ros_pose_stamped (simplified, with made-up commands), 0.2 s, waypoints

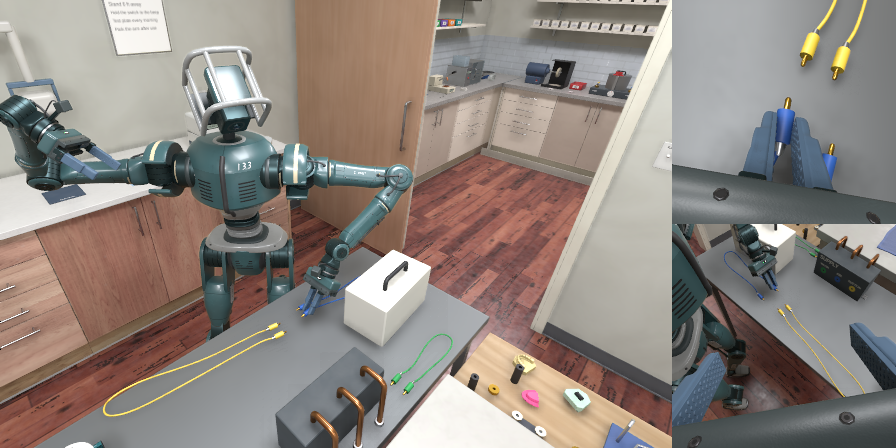R 317 -235 522, 6 78 -62, 97 11 22, 110. L 307 261 55, 43 -41 -81, -69 -72 0, 14. Base. Camera 1161 326 899, -85 1 -53, 0 100 2
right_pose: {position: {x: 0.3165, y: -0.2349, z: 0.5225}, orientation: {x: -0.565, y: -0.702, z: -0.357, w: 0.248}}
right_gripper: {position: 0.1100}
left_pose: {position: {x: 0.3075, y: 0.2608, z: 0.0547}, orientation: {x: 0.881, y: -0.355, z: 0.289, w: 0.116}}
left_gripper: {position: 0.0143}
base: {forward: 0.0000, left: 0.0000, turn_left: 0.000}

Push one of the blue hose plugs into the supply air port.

right_pose: {position: {x: 0.3169, y: -0.2349, z: 0.5223}, orientation: {x: -0.565, y: -0.702, z: -0.357, w: 0.248}}
left_pose: {position: {x: 0.3564, y: 0.2552, z: 0.0752}, orientation: {x: 0.925, y: -0.270, z: 0.258, w: 0.069}}
left_gripper: {position: 0.0000}
